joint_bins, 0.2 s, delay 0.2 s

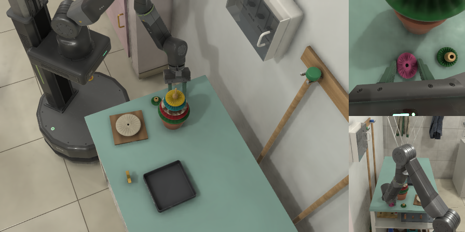R joints -13 50 103 -60 29 -58, 579 -11 15, 26 -38 -89, -82 -57 0, 49. Torso joints 441. Base. Camera 887 -887 1454, -17 47 -87, 91 42 5

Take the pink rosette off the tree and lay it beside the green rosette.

128 128 128 128 128 128 175 128 128 128 128
